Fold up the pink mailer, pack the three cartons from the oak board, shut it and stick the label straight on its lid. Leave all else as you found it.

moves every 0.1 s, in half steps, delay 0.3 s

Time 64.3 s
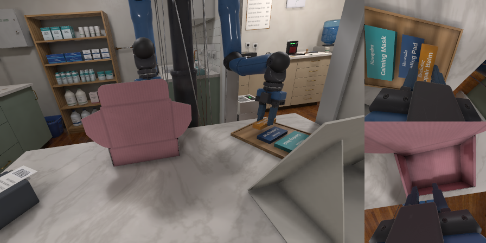C524 R463561412503598480401500483035e449531497 L574582417486598490441500581033e560529501

L502516498
hold
hold
L500500500
hold
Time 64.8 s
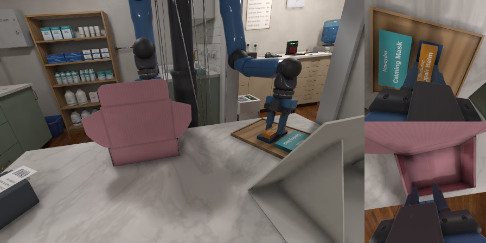C524 R463561411503598480401500483035e449531497 L578586409486598490440500580033e563527492

hold
hold
L500500500
hold
hold
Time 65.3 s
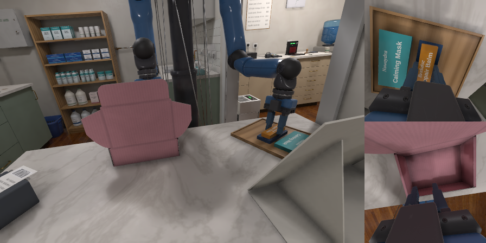C524 R463561411503598480401500483035e449531497 L578587409486598490440500580033e563527492

hold
L500500500500500500528
hold
hold
hold
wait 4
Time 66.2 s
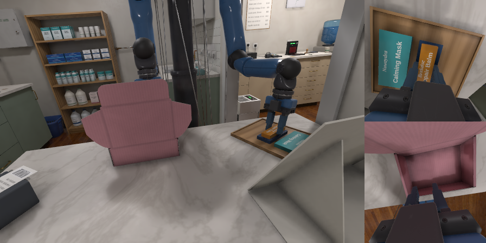C524 R463561411503598480401500483035e449531497 L578587409486598489440500580033e563527492

L500502500
L500514500
L500524500
L500518500
hold
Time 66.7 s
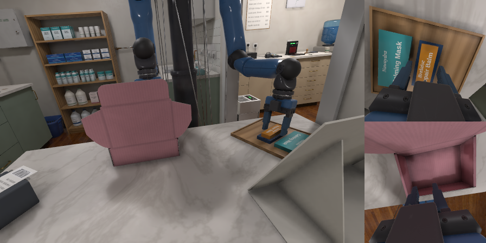C524 R463561411503598480401500483035e449531497 L578587409486598489440500580061e563527492

hold
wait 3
L500498502
hold
hold
hold
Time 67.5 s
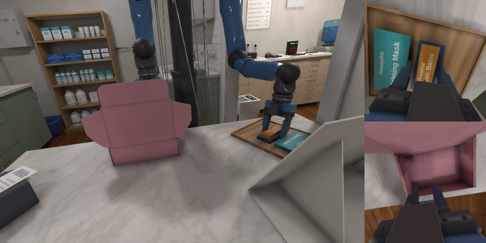C524 R463561411503598480401500483035e449531497 L578590409486598489440500580061e563527492

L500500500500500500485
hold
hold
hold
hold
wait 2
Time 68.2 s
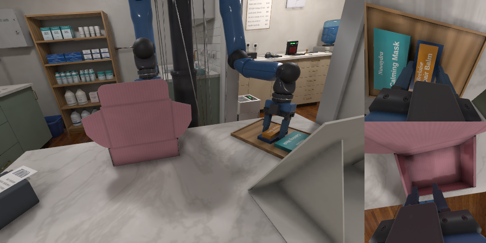C524 R463561411503598480401500483035e449531497 L578590409486598490440500580053e563527492

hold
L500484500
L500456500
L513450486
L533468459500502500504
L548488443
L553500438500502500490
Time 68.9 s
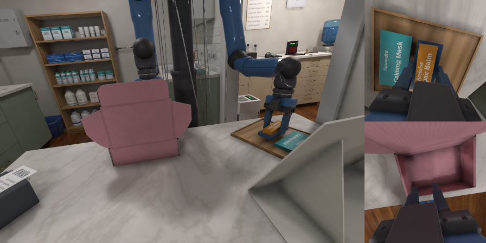C524 R463561411503598480401500483035e449531497 L578584409486598489440500580054e563527492

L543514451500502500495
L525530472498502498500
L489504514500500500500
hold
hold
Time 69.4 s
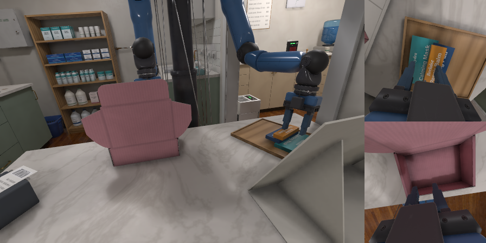C524 R463561412503598479401500483035e449531497 L589581396484598491442498581049e571519476

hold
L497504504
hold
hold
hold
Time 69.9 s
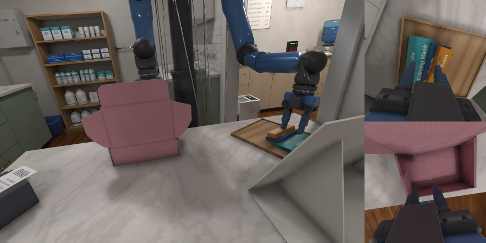C524 R464561411503598480401500483035e449531497 L588580398484598491441498581046e570520478

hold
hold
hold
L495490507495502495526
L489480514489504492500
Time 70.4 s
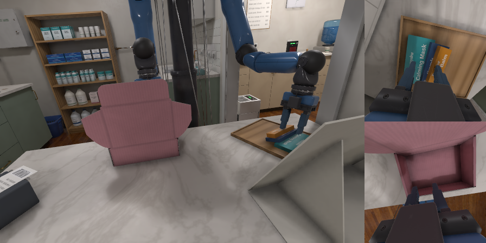C524 R463561411503598480401500483035e449531497 L587581398484598491442498581046e569521479

L484486522484506489500
L481498527478506486500
L481508527480506486500
L484510520484506489500
L492508509491504494500
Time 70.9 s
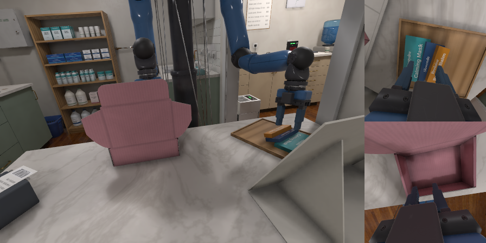C524 R463561411503598480401500483035e449531497 L585578401491598482445510583062e566524486

hold
hold
L500500500
L500500502498500498506
L497512506493500495500
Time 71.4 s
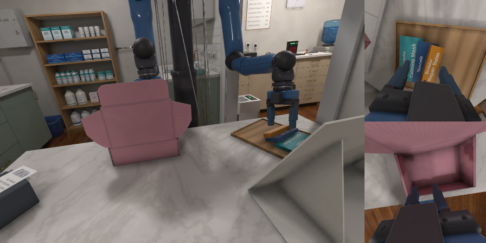C524 R463561411503598480401500483035e449531497 L582580405496596472448522583072e561529498

L495522507489500494500
L497526504493500495500
L503524496
L505524493
L505522495
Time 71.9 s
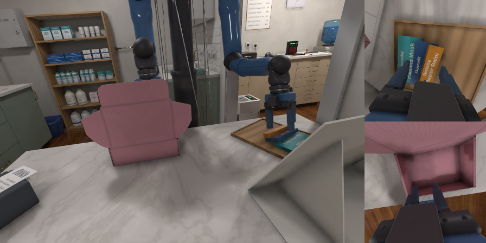C524 R463561411503598480401500483035e449531497 L582584406500594467449528581078e560530502

L502512498
L500504500
hold
hold
L503508494498500500468
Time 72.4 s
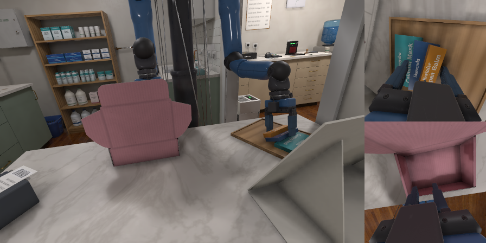C524 R463561411503598480401500483035e449531497 L583588405500595467450528582078e560529501

L506510491
L506510491
L503508492498500500500
hold
L503502496502500500500
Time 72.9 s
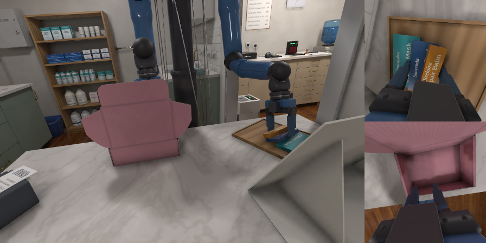C524 R463561412503598480401500483035e449531497 L583588404500594467449529581056e561529500

L505488493511496508500
L508474487520494516500
L518478477522496516504
L526490468520496512500
L526494464516496511500
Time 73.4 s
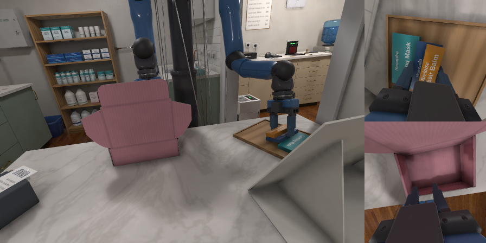C524 R463561411503598480401500483035e449531497 L584587403497596473447522582053e562528497

L524494468514496511500
L513496482
hold
L500498502500500500500
hold
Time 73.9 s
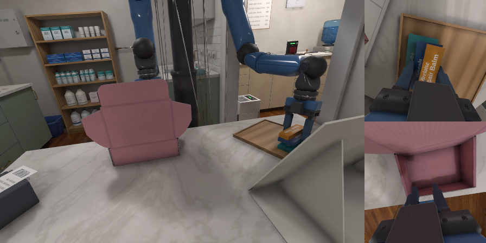C524 R463561411503598480401500483035e449531497 L590584394487598489442502582053e570520477

hold
hold
L506504489
L509510481
L508512487
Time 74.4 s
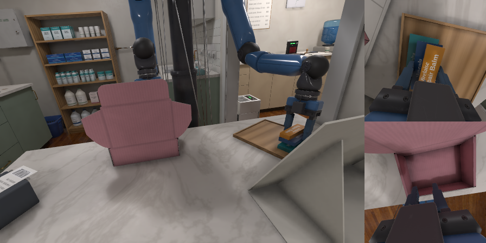C524 R463561411503598480401500483035e449531497 L590584394486598489442501582053e571519476

L503512496
L500508500
hold
hold
hold
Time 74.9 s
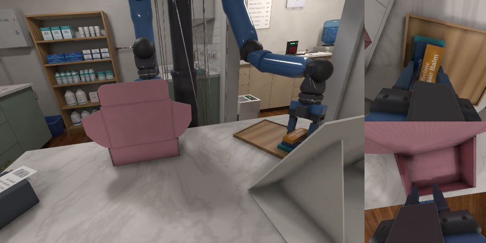C524 R463561411503598480401500483035e449531497 L592587392486598489442501582053e572516472

L500506502500500500529
hold
hold
hold
hold
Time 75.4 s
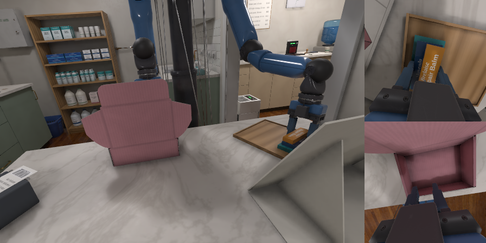C524 R463561411503598480401500483035e449531497 L592587392487598489442501582053e572516472

hold
hold
hold
L500500500
L500512500
L500520500
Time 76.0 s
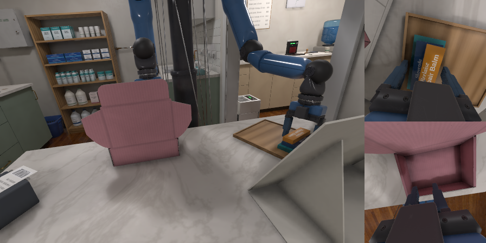C524 R463561411503598480401500483035e449531497 L592587392487598489442501582082e572516472

L500514500
L500504500
L500500500
hold
L500498500500500500479
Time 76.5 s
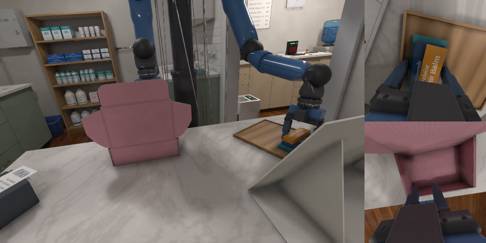C524 R463561411503598480401500483035e449531497 L592591392486598489442501582082e572516472

hold
hold
hold
hold
hold
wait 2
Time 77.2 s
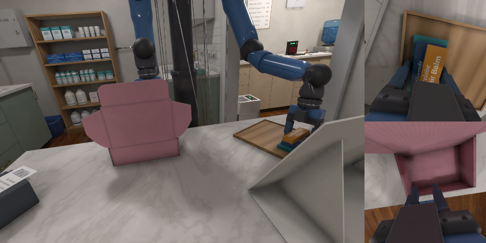C524 R463561411503598480401500483035e449531497 L592591392486598489442501582069e573516472

L500496500500500500504
L500474500
L500448500
L500430502
L498420502
L498416502
L501422504500504500500
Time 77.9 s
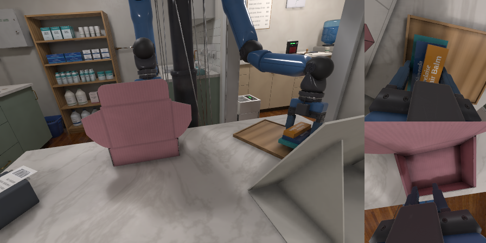C524 R463561411503598480401500483035e449531497 L592583392487598489442501582068e572517473

L509446516500526500500
L519470530502548500500
L523480534502556500500
L521482532500552500500
L513488520500530500500
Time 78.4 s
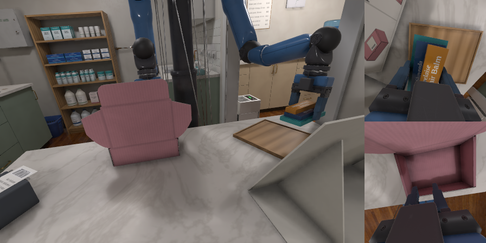C524 R463561411503598480401500483035e449531497 L593564394486599491454502589068e572517474

hold
hold
hold
hold
hold
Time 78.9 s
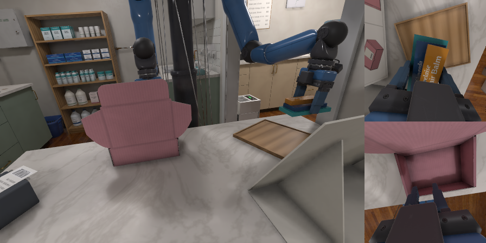C524 R463561411503598480401500483035e449531497 L597561400483599496483501598068e575517475

R500498500
hold
hold
R500500500
hold
hold
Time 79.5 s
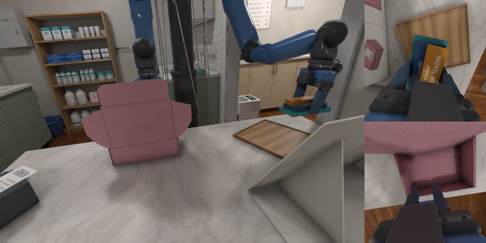C524 R463561411503598480401500483035e449531497 L596561400483599496482501598068e575517475

B499495500
B498487500
B497478500
B496470500
L490494500500502498500 B494462500
B493456500
B493452500
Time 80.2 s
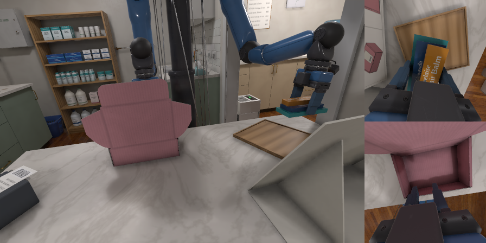C524 R457561411503598480401499483035e440531497 L591562400483598496482501598068e565517474

B492450500
B492448500
B492448500
B492450500
B493454500
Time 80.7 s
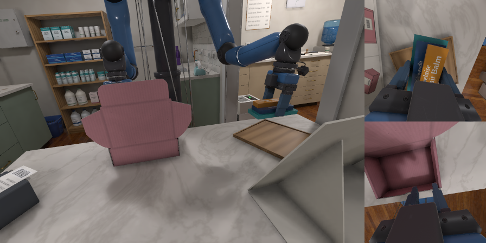C524 R433561410503598480401500483035e419531496 L566561399484599496483501599068e544517474

B494458500
B495464500
B496472500
B497481500
B498489500
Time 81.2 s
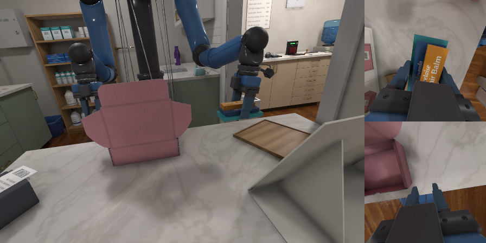C524 R403561410503598480401500483035e388531496 L536561399484599496483501599068e513517473

hold
hold
hold
hold
hold
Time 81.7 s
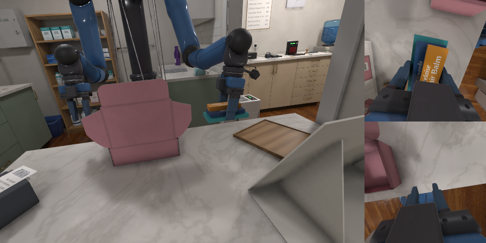C524 R396561410503598480401500483035e382531496 L529561399484599496483501599068e507517473

hold
L474502522
L450508542
L432512551498500500500
L421510549498498500500
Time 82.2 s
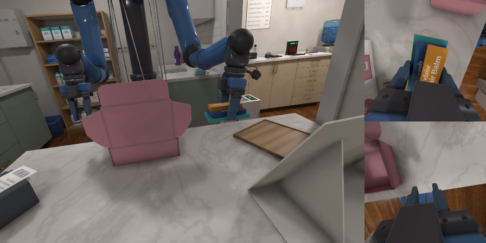C524 R396561410503598480401500483035e382531496 L529561399484599496483501599068e507517473

L410506541498498500500
L406500529
L404498518500500502500
L403498512500500502500
L404496506
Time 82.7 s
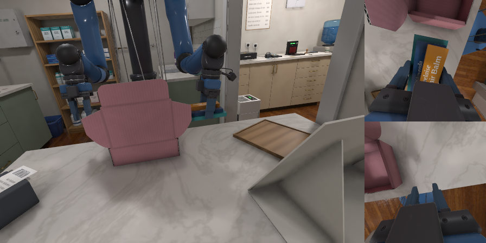C524 R396561410503598480401500483035e382531496 L507564412485599494482503598068e495527490

L405496500
L402500491502500502500
L403504484504500503500
L407504472
L411506464
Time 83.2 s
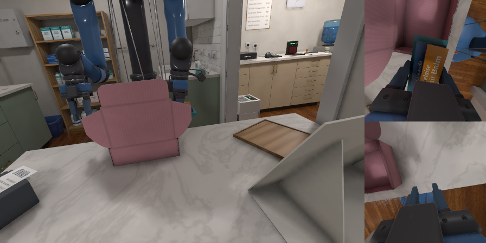C524 R396561410503598480401500483035e382531496 L480564413485599494482503598068e488528493

L423506463
L441504468500502502500
L467502482
L491498494500500500500
hold
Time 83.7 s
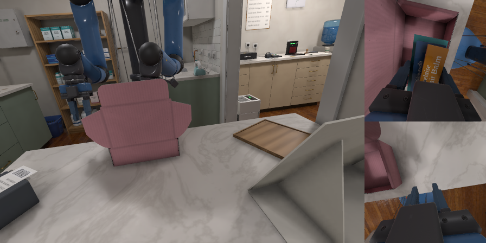C524 R396561410503598480401500483035e382531496 L458566406484599496482502598068e482525486

hold
hold
hold
hold
L500500498
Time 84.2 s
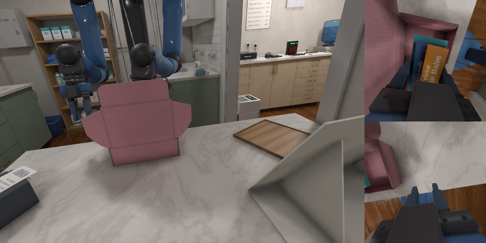C524 R396561410503598480401500483035e382531496 L454566404484599496483501598068e480524483

hold
hold
hold
L502526500
L504556499
L506570499
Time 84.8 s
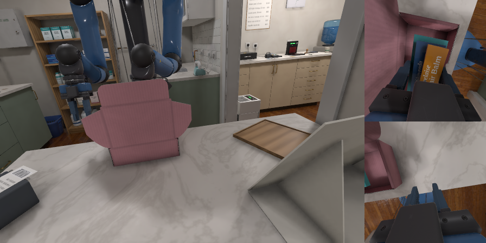C524 R396561410503598480401500483035e382531496 L454566403484599496483501598068e480524482

L507570497
L504564499
L502552500
L502540500
L500528500
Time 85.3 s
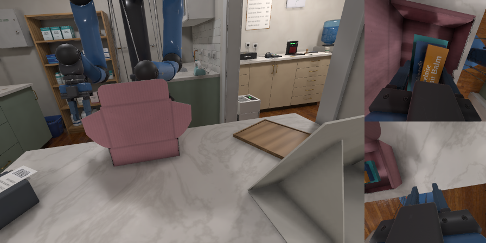C524 R396561410503598480401500483035e382531496 L455582403484599496482501598068e481524483

L500514500
hold
hold
hold
hold
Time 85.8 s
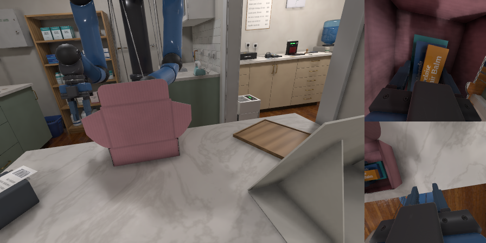C524 R396561410503598480401500483035e382531496 L455591403484599496483501598068e481524483

R500500500500500500510 L500498500500500500514
hold
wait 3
L500500502
hold
hold
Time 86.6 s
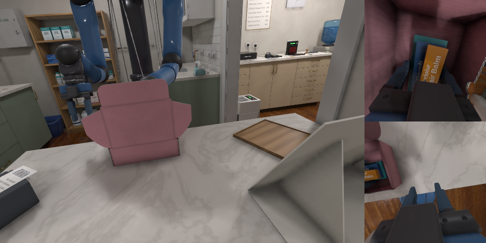C524 R396561410503598480401500483045e382531496 L455591402484599496483501598082e481524483

L500486500
L500462500
L500442500
R500498502 L500430502
L498424502
L498424502
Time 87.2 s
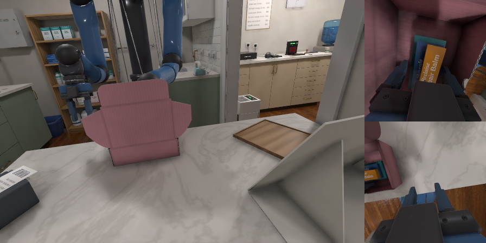C524 R396561410503598480401500483045e382531496 L455585402484599496482502598082e481524484

R504494487498484500500 L520430503494498501500
R514484464492458499500 L559442510481496503500
R521476449490438498500 L588448521475496506500
R524474445490432498500 L597446529477498506500
R524474445489432496500 L598442531481500507500
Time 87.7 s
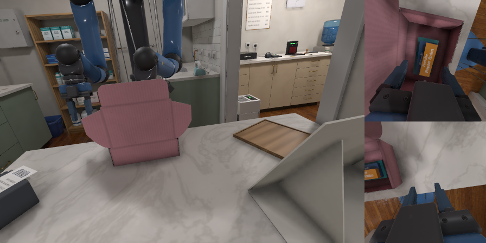C524 R397560407506598479404500473045e383531493 L459565403483598491481506598082e483526487

R522474445489430496500 L597438529485500507500
R520474445488430498500 L595438512489500506500
R519474446488432498500 L595440488488500508500
R519476446489432496500 L588458458494502509500
R521476447489430496500 L577486430505506509500
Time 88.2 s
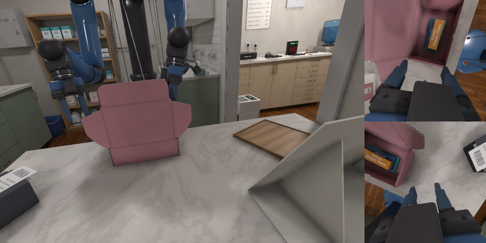C524 R403554394521595478435497424045e383529480 L483550410478594473479523595082e489529498

R521476447488432498500 L558506421511508508500
R519476450488436498500 L538516431513508506500
R512482464492452497500 L522514455510504504500
R504490487496478499500 L507504481
L500498500500500500500
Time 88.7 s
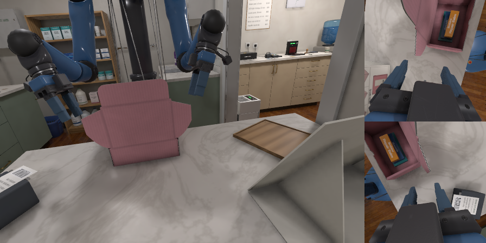C524 R408547379536592487496488401045e383522460 L504542398469591473481521596082e500523482

hold
hold
hold
L501502496
R501502494 L499504496
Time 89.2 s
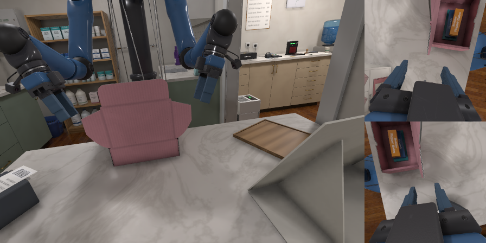C524 R410544374539592492518484403045e384519454 L507544392466592478483517597082e503519475

R501502496 L498502498
hold
hold
hold
R521506508504500501495 L480506501504500501460
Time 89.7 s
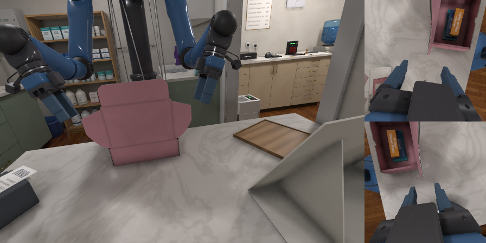C524 R410545373539592492517484403045e384519453 L507545391466592478483517597082e503519475

R540512513508500501500 L460514497506500501460
R546514516508500501500 L452518496508500501460
R546514516508498499500 L452518498508500501500
R544514516508498499500 L456514499508500501500
R536510514506500501500 L462512500506500501469
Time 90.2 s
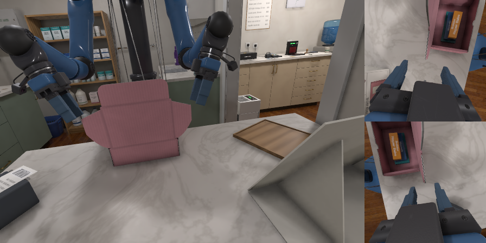C524 R415546375539592495517487402045e386519453 L503546391466592480483514597082e501519475

R521504510 L478506500
R508500503
hold
R500500500 L500498500
hold
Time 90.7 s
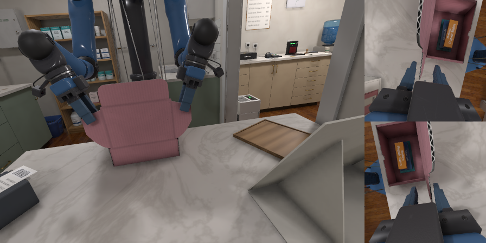C524 R425549379538592500518493402040e389519454 L492550391465593486483508598042e497519474

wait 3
R500498502 L500498502
R499496504 L499496504
hold
hold
R500500500 L500500500502500500500
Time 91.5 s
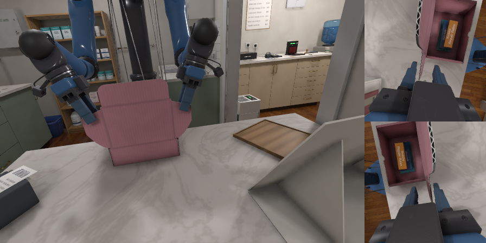C524 R425549379538592500518493402040e390519454 L492549391465593486483509598040e497519474

hold
R500500500500500500460 L500500500500500500460
hold
hold
hold
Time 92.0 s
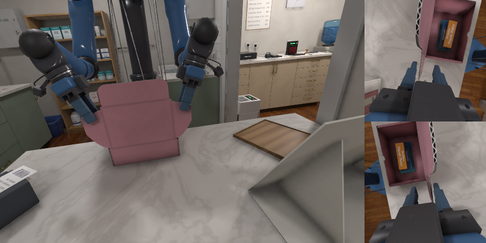C524 R425549379538592500518493402040e389519454 L492549391465593486483508598040e497519473

hold
hold
hold
hold
hold
